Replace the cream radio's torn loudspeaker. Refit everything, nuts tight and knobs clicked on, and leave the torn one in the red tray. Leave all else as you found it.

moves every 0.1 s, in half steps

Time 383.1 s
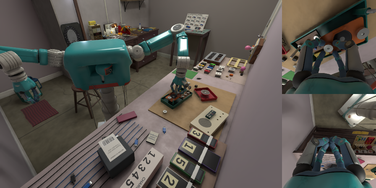C538 R357607377500600500599500516005t500491624i509500624m500509623r491500623e294555413 L557635429500600501447501415031t500523623i523500623m500477623r477500623e561557496

Lt500496500i497500500m500503500r503500500
Lt500495500i491500500m500504500r505500500
Lt500495500i494500501m500504500r505500500
Lt500495500m500504500r505500500
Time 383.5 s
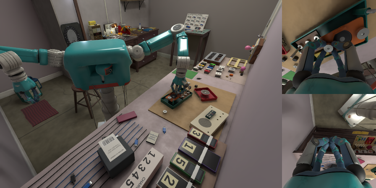C538 R357607377500600500599500516005t500491624i509500624m500509623r491500623e294555413 L557635428501600500447501415023t500518623i518500624m500481623r481500623e561557496

Lt500495500i501500500m500504500r505500500
Lm500504500
Lt500495498i490500496m500507497r507500497
L501498502t500487492i477500488m500518489r518500489
L501498502500502500500t500483489i473500484m500524485r522500485
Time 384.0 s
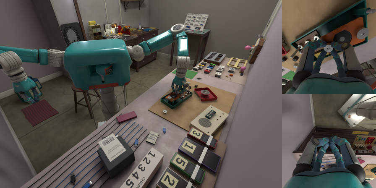C538 R357607377500600500599500516005t500491624i509500624m500509623r491500623e294555413 L557635428500600500446501416019t500515624i518500623m500483623r485500623e561557496

L501502502498506501500t500485491i476500487m500521488r520500488
L499504503498514501500t500483490i474500484m500523486r522500486
L499506503500532500500t500481488i471500481m500526483r525500483
L501506502502548499500t500479486i468500478m500529480r528500480
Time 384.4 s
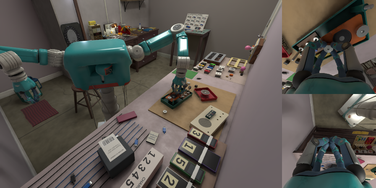C538 R357607377500600500599500516005t500491624i509500624m500509623r491500623e294555413 L557636428500600500437500423016t500514622i516500623m500484622r486500622e561557496

L501506502500540500500t500476483i465500474m500532476r531500476
L501506502500522500500t500475483i464500473m500533475r532500475
Lt500476483
hold
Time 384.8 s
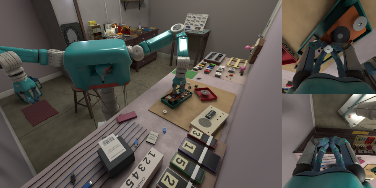C538 R357607377500600500599500516005t500491624i509500624m500509623r491500623e294555413 L557636428501600500424500435016t500514622i516500622m500484622r486500622e561557496

hold
L499504503500530500500
L499504503500554500500
L500506500501544502500
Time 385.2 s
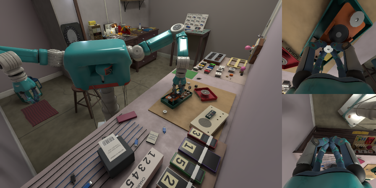C538 R357607377500600500599500516005t500491624i509500624m500509623r491500623e294555413 L557636428501600499413500450016t500514622i516500622m500484622r486500622e560557497

L500506500501520502500
L500504500500508500500
hold
hold
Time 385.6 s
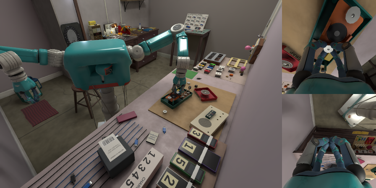C538 R357607377500600500599500516005t500491624i509500624m500509623r491500623e294555413 L557636428501600500410500457016t500514622i516500622m500484622r486500622e561557496

L498506501500530500500
L498506501500554500500
L500504500500544500500
L500504500501522502500
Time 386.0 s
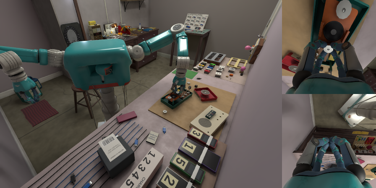C538 R357607378500600500599500516005t500491624i509500624m500509623r491500623e294555413 L557636429501600500402501480016t500514622i516500622m500484622r486500622e561557496

hold
hold
L498502501500502500500t500481488i471500482m501527483r526500483
L498500501t500493496i489500495m500510495r510500495
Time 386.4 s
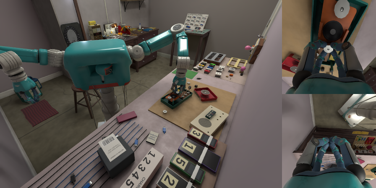C538 R357607377500600500599500516005t500491624i509500624m500509623r491500623e294555413 L557636429500600500402500481016t500514622i516500623m500484622r486500622e561557496

L500500500500498500500t500501500i501500500m500499500r499500500
L500500500500486500500t500502500i502500500m500498500r498500500
L498498501500452500500t500503500i503500500m500497500r497500500
L498498501500416500500t500504500i503500500m500497500r497500500
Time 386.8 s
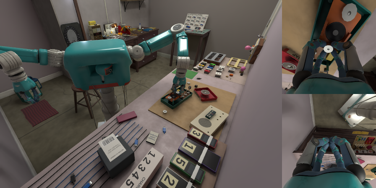C538 R357607377500600500599500516005t500491624i509500624m500509623r491500623e294555413 L557635429501600500410500457023t500517622i519500623m500481622r483500622e561557496

L500496500501400502500t500505500i504500500m500495500r494500500
L500494500501402502500m500495501r495500501e503506501
L500494500500438500500t500503501m500498501r496500501
L498496501499478498500
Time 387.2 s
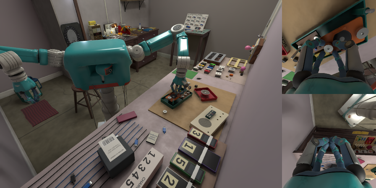C538 R357607377500600500599500516005t500491624i509500624m500509623r491500623e294555413 L557635428500600500446500416032t500522623i523500623m500477623r478500623e561558497

hold
L501498502500500500500r499500500
Lt500495500i496500500m500504500r504500500
Lt500494500i495500500m500505500r505500500
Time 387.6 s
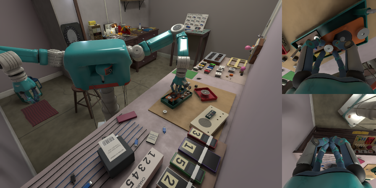C538 R357607377500600500599500516005t500491624i509500624m500509623r491500623e294555413 L557635429500600500447500415028t500520623i521500623m500479623r479500623e561558497

Lt500494500i495500500m500505500
Lt500495500i495500500m500505500r505500500
Lt500498500i495500500m500505500r505500500
Lt500492496i488500495m500511495r511500495
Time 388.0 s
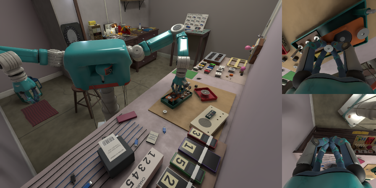C538 R357607377500600500599500516005t500491624i509500624m500509623r491500623e294555413 L557635428500600500446500416020t500517624i518500624m500483624r484500623e561558497

Lt500485491i479500487m500520488r519500488
Lt500483490i476500485m500523485r521500486
Lt500485491i478500486m500520487r519500488
L498500501500506500500t500483489i476500484m500523485r522500486
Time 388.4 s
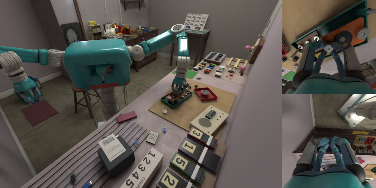C538 R357607377500600500599500516005t500491624i509500624m500509623r491500623e294555413 L557635428500600500446500416017t500515623i516500623m500484622r486500622e561558497

L498504501500516500500t500480487i472500480m500527481r526500482
L498504501500534500500t500478485i469500477m500530478r529500479
L499506503500548500500t500476483i466500474m500533474r531500475
L499506503500540500500r531500476
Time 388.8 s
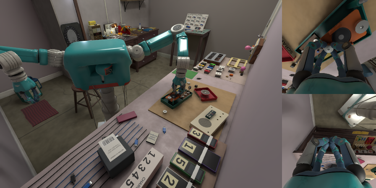C538 R357607377500600500599500516005t500491624i509500624m500509623r491500623e294555413 L557636428501600500427500431016t500515622i516500622m500485622r486500621e561558497

L498504501501522502500
L498504501501510502500
hold
hold
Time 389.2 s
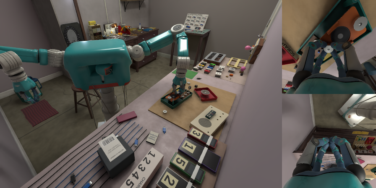C538 R357607377500600500599500516005t500491624i509500624m500509623r491500623e294555413 L557636428500600500424500435016t500515622i516500622m500485622r486500621e561558496

L498504501500530500500
L498504501500554500500
L498504501500544500500
L498504501500522500500
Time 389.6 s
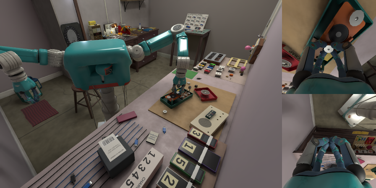C538 R357607377500600500599500516005t500491624i509500624m500509623r491500623e294555413 L557636428501600500411500455017t500515622i516500622m500485622r486500621e561558497

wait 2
Lt500481489i473500482m500526483r525500484
Lt500493497i490500496m500510496r509500496
L499502503501504502500t500501500i501500500m500499500r499500500
L499502503501502502500t500502500i502500500m500498500r498500500
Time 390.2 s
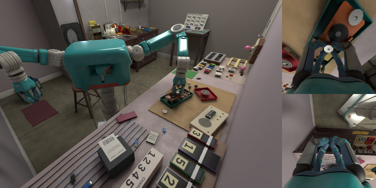C538 R357607377500600500599500516005t500491624i509500624m500509623r491500623e294555413 L557636428500600500410500456020t500517623i518500623m500483622r484500622e561558497

L500502500500500500500t500503500i502500500m500497500r497500500
L500498500500498500500t500503500i503500500m500497500r497500500
L498492501500492500500t500513500i513500500m500487500r486500500
L498484501500486500500t500514500i516500500m500486500r484500501
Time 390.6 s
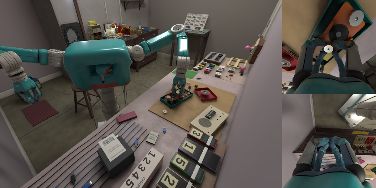C538 R357607377500600500599500516005t500491624i509500624m500509623r491500623e294555413 L557635428500600500412500452036t500525623i525500623m500476622r476500622e561558497

L501468502500484500500i512500500m500488501r487500501
L502454499500486500500
L510450488500488500500t500502500i502500500
L520456474500488500500
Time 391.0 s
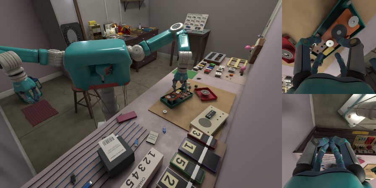C538 R357607377500600500599500516005t500491624i509500624m500509623r491500623e294555413 L559626427500600500418500443052t500533623i534500623m500467623r467500623e560556498

L535472450500482500500
L549488429500476500500
L559498418500468500500
L561504414500460500500e517560417
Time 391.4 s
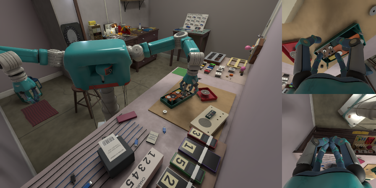C538 R357607377500600500599500516005t500491624i509500624m500509623r491500623e294555413 L569624411499600500431500428053t500533623i534500623m500467623r467500623e565567486

L559506415499454498500
L560506412499450498500
L563510413499448498500
L562512416499448498500
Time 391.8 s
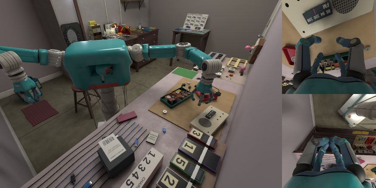C538 R357607377500600500599500516005t500491624i509500624m500509623r491500623e294555413 L582626392499600500462500407053t500533623i534500623m500467623r467500623e565578465

L555510424499452498500
L548506432499458498500
L538504451498468496500
L525502471500480496500
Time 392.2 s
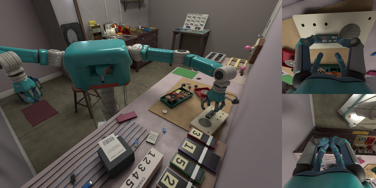C538 R357607377500600500599500516005t500491624i509500624m500509623r491500623e294555413 L591629380500600500490500401053t500533623i534500623m500467623r467500623e557582444

L514498488499490498500
hold
L503498501
L501498502
hold
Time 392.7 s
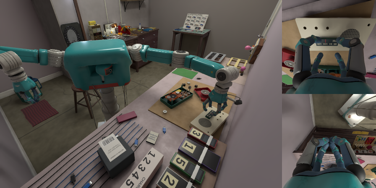C538 R357607377500600500599500516005t500491624i509500624m500509623r491500623e294555413 L592629379500600500492500400053t500533623i534500623m500467623r467500623e555582440

hold
hold
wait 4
L499506503
L497518504
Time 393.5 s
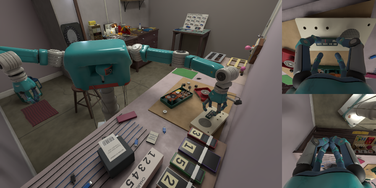C538 R357607377500600500599500516005t500491624i509500624m500509623r491500623e294555413 L592629379500600500492500400053t500533623i534500623m500467623r467500623e555582441

L498528501
L498534501
L498528501502502499500
L499516503
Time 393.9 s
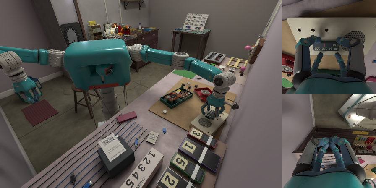C538 R357607377500600500599500516005t500491624i509500624m500509623r491500623e294555413 L592636379500600500492500400053t500533623i534500623m500467623r467500623e555585441

L498504501500500500500
hold
hold
hold
Lt500497500i497500500m500505500r504500500
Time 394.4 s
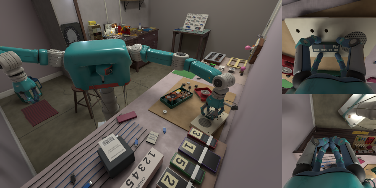C538 R357607377500600500599500516005t500491624i509500624m500509623r491500623e294555413 L592637379500600501492501400053t500533623i534500623m500467623r467500623e555586441

L501498502t500489500i489500500m500512500r511500500
Lt500489500i489500500m500512499r512500500
Lt500490500i489500500m500506499r510500500
Lt500499500i499500500m500502499r501500500
Lt500493497i491500496m500512495r510500495
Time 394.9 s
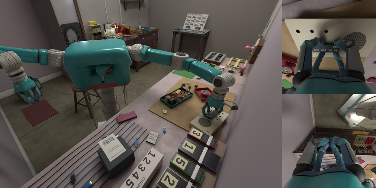C538 R357607377500600500599500516005t500491624i509500624m500509623r491500623e294555413 L592637379500600500492500400038t500525624i526500624m500474624r474500624e555586441

Lt500486493i481500491m500522490r520500490
Lt500481491i475500487m500528486r527500486
L499494503m500526487r525500487
L499486503
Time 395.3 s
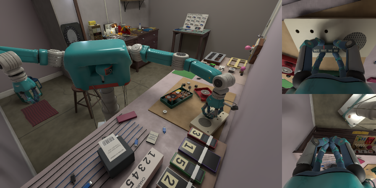C538 R357607377500600500599500516005t500491624i509500624m500509623r491500623e294555413 L592637379500600501492501400033t500524623i524500622m500477623r477500622e555586441

L497476504
L490456514
L482440530
L473430548
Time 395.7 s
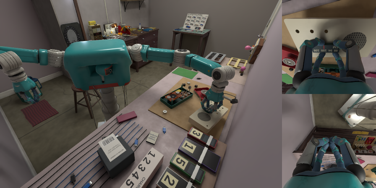C538 R357607377500600500599500516005t500491624i509500624m500509623r491500623e294555413 L589628383501600500492501400033t500524623i524500622m500477623r477500622e558582447

L465428559
L457438570
L452454577
L449472583
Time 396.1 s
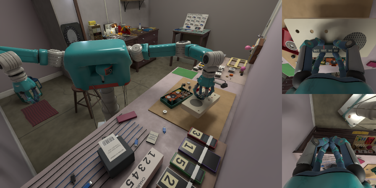C538 R357607377500600500599500516005t500491624i509500624m500509623r491500623e294555413 L581617396501600500492501400033t500524623i524500622m500477623r477500622e565575465

L447488589
L445496589
L443496590
L443496590499502503500
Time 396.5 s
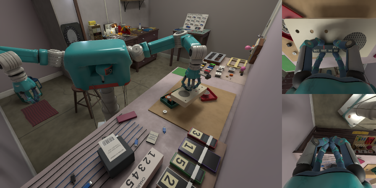C538 R357607377500600501599500516005t500491624i509500624m500509623r491500623e294555413 L568616417502600500491500400033t500524623i524500622m500477623r477500622e564565487

L445498589
L451500584
L456502572
L470504550501500502500
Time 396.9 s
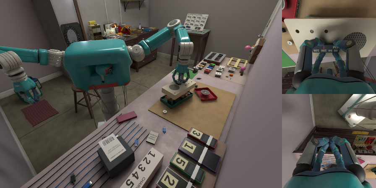C538 R357607377500600500599500516005t500491624i509500624m500509623r491500623e294555413 L558616433501600500491500400033t500524623i524500622m500477623r477500622e556551504

L483504529
L495500512
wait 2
L500498500
hold
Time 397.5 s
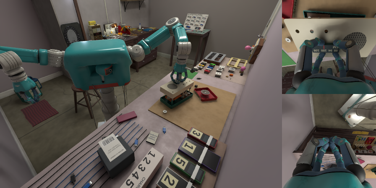C538 R357607377500600500599500516005t500491624i509500624m500509623r491500623e294555413 L557617436500600500491500400033t500524623i524500622m500477623r477500622e554549506

hold
hold
L503500496500502500500
L507504492500506500500
L511512490500508500500
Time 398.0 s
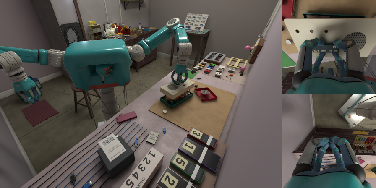C538 R357607377500600500599500516005t500491624i509500624m500509623r491500623e294555413 L558618434500600500488500401033t500524623i524500622m500477623r477500622e555550505

L511520490498510501500
L506530495
L503536496
L500534500
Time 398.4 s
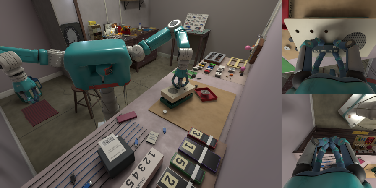C538 R357607377500600500599500516005t500491624i509500624m500509623r491500623e294555413 L559626433500600500484500401033t500524623i524500622m500477623r477500622e557552503

L498528501
L498522501t500482491m499525488
L499518503
L501514502
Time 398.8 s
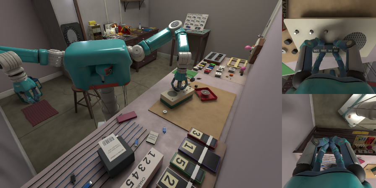C538 R357607377500600500599500516005t500491624i509500624m500509623r491500623e294555413 L559631433500600500485500401033t500524623i524500622m500477623r477500622e557553502

L500508500
L500504500
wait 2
L500502500t500491496i488500495m499513495r513500495
L500498500t500501500i499500500m500501500r501500500
Lt500501500i501500500m500499500r499500500
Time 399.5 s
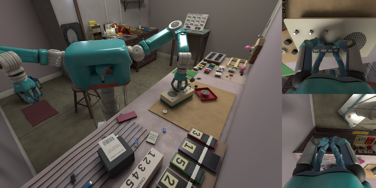C538 R357607377500600500599500516005t500491624i509500624m500509623r491500623e294555413 L559631433500600500485500401036t500525623i525500622m500475623r475500623e558553501

L500498500t500502500i502500500m500498500r498500500
Lt500503500i503500500m500497500r497500500
L498496501t500507500i507500500m500492500r493500500
Lt500508500i509500500m500491500r491500500
L501496502t500505500i506500500r494500500
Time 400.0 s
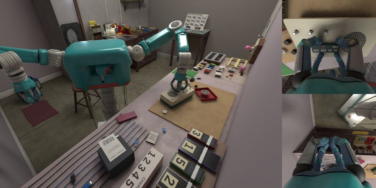C538 R357607377500600500599500516005t500491624i509500624m500509623r491500623e294555413 L559631433500600500484500401049t500532623i531500623m500469623r469500623e558553501

Lm500497500
hold
L498496501m500501500
L498486501
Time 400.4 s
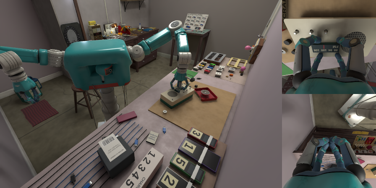C538 R357607377500600500599500516005t500491624i509500624m500509623r491500623e294555413 L559630433500600500484500401054t500534623i534500623m500466623r466500623e558553502

L500474500
L501468502
L501470502
L501480502
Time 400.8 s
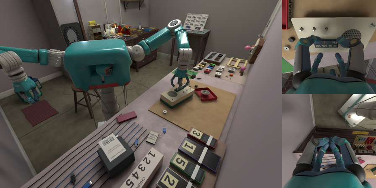C538 R357607377500600500599500516005t500491624i509500624m500509623r491500623e294555413 L559625433500600500484500401054t500534623i534500623m500466623r466500623e556552503

hold
L500496500
hold
L497498499t500496500i497500500m500504500r504500500
L494498492t500489500i489500500m500510500r511500500
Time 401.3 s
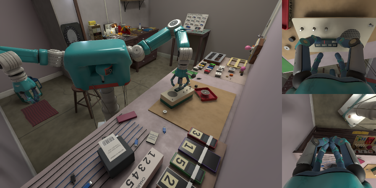C538 R357607377500600500599500516005t500491624i509500624m500509623r491500623e294555413 L559624433500600500485500401050t500532623i533500623m500468623r468500623e556552503

L485496481t500496499i494500499m500506498r506500498
L472494458500498500500t500499500i499500500m500502500r502500500
L457494439t500497500i496500500m500504500r504500500
L450496427500498500500t500497501i497500501m500503501r503500501
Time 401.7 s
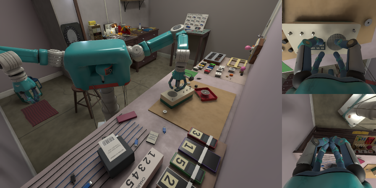C538 R357607377500600500599500516005t500491624i509500624m500509623r491500623e294555413 L553624424500600500485500401040t500527623i528500622m500473623r473500623e561558495

L447498424500496500500t500496501e529562413
L446498422500496500500t500499500i498500500m500502500r502500500
L445498420500496500500t500491496i487500495m500513495r513500495
L447508424500496500500t500499500i498500500m500501500r501500500
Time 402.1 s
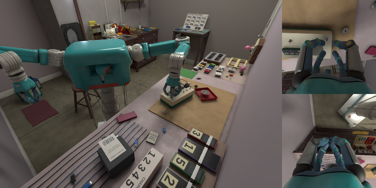C538 R357607377500600500599500516005t500491624i509500624m500509623r491500623e294555413 L540624405500600500489500401025t500520621i520500621m500481621r481500621e566571476

L451520431m500498501
L461538446
L471552461500498500500
L484550477
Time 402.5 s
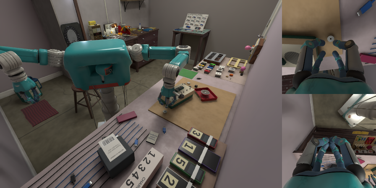C538 R357607377500600500599500516005t500491624i509500624m500509623r491500623e294555413 L533633394500600501490501401032t500523623i523500623m500477623r477500623e564581460

L493538490
L496520497
L498506501
L499500503
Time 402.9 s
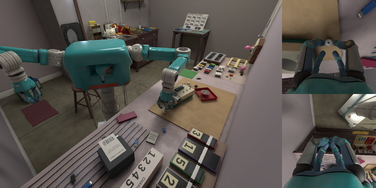C538 R357607377500600500599500516005t500491624i509500624m500509623r491500623e294555413 L532638393500600501490501400032t500523623i523500623m500477623r477500623e563584458

hold
hold
hold
L501506502498500501500
L500518504
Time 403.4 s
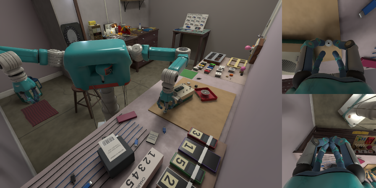C538 R357607377500600500599500516005t500491624i509500624m500509623r491500623e294555413 L532639393500600500490500400032t500523623i523500623m500477623r477500623e563584459

L500528504
L499532503
L500528500
L501518502
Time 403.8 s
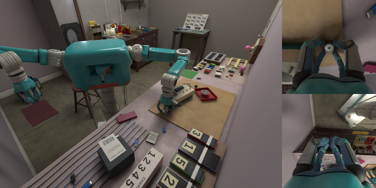C538 R357607377500600500599500516005t500491624i509500624m500509623r491500623e294555413 L532646394500600500490500400032t500523623i523500623m500477623r477500623e564587459

hold
hold
L498498501
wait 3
Lt500495500i496500500m500505500r504500500
